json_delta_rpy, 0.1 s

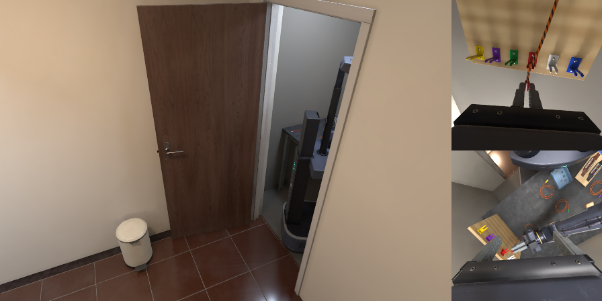R 412 -172 1312, 0 0 -100, 0 100 0, 110. L 564 -246 1129, 34 -93 12, 94 34 0, 8. Base. Camera -590 -1883 2210, -8 83 -56, 99 10 1

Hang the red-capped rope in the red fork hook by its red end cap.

{"left": {"position": {"x": 1.7, "y": -5.5, "z": 0.0}, "grip": 0.00}}
